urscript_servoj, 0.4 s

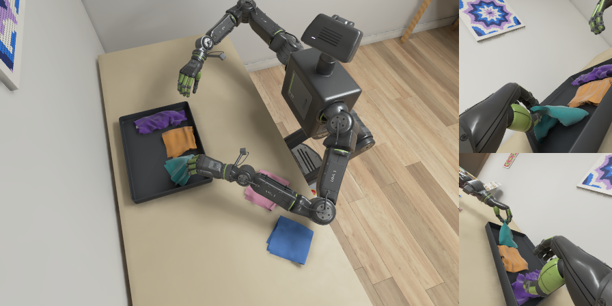R joints 118 74 -120 110 -45 21 139, 510 -220 925, 35 40 -85, 58 62 53, 57, tips 15 11 124, 21 82 125, 4 83 125, -12 83 122, -26 82 111. L joints 52 49 -55 106 31 -21 37, 597 114 871, 59 -41 -69, -57 39 -72, 0, tips 16 -42 122, 21 -58 125, 4 -57 125, -13 -51 122, -28 -54 109. Torso joints 258. Base. Camera 642 660 1835, -18 -49 -85, -94 33 0
servoj([2.0640, 1.2850, -2.0883, 1.9175, -0.7799, 0.3656, 2.4249]) # right
rq_move(105) # right
set_thumb([0.015, 0.011, 0.124]) # right
set_index([0.021, 0.082, 0.125]) # right
set_middle([0.004, 0.083, 0.125]) # right
set_ring([-0.012, 0.083, 0.122]) # right
set_little([-0.026, 0.082, 0.111]) # right
servoj([0.8990, 0.8555, -0.9592, 1.8467, 0.5399, -0.3638, 0.6376]) # left
rq_move(254) # left
set_thumb([0.016, -0.042, 0.122]) # left
set_index([0.021, -0.058, 0.125]) # left
set_middle([0.004, -0.057, 0.125]) # left
set_ring([-0.013, -0.051, 0.122]) # left
set_little([-0.028, -0.054, 0.109]) # left
set_torso([0.258])
set_base([0.000, 0.000, 0.0000])

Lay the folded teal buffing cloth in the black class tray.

servoj([2.0630, 1.2844, -2.0879, 1.9168, -0.7792, 0.3657, 2.4244]) # right
rq_move(104) # right
set_little([-0.027, 0.085, 0.109]) # right
servoj([0.8858, 0.8855, -0.9592, 1.9022, 0.5432, -0.4584, 0.6564]) # left
rq_move(255) # left
set_thumb([0.017, -0.054, 0.118]) # left
set_index([0.020, -0.048, 0.122]) # left
set_middle([0.004, -0.053, 0.123]) # left
set_ring([-0.012, -0.052, 0.121]) # left
set_base([0.000, 0.000, -0.0001])
